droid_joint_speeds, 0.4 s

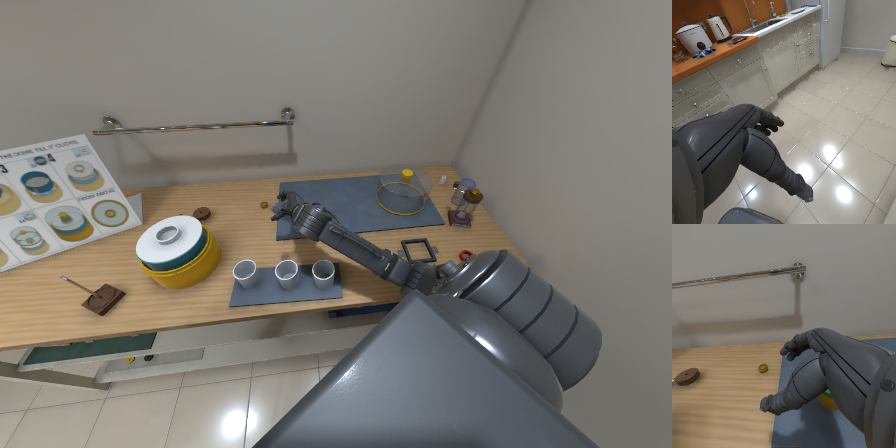R joints 12 29 -19 112 -7 -57 97, 591 -226 118, 66 41 -63, 63 -75 17, 62, tips 13 2 105, 20 77 105, 5 77 105, -9 34 55, -17 33 50. L joints -40 142 11 139 -99 76 34, 340 361 151, 36 20 -91, 59 -81 5, 81, tips 13 10 103, 18 -89 104, 3 -90 105, -11 -90 102, -24 -88 86. Torso joints 742. Base. Head -40 49. Camera 113 -50 590, 50 -43 -75, -64 -77 0

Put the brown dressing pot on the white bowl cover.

[-0.24, 0.08, 0.33, 0.01, 0.08, -0.21, 0.28, 0.22, 0.000, 0.000, 0.000, 0.000, 0.000, 0.000, 0.000, 0.000, 0.000, 0.000, 0.000, 0.000, 0.000, 0.000, 0.000, -0.01, 0.00, 0.00, 0.00, 0.00, 0.00, 0.00, 0.00, 0.000, 0.000, 0.000, 0.000, 0.000, 0.000, 0.000, 0.000, 0.000, 0.000, 0.000, 0.000, 0.000, 0.000, 0.000, 0.001, 0.000, 0.000, 0.000, 0.00, 0.00]
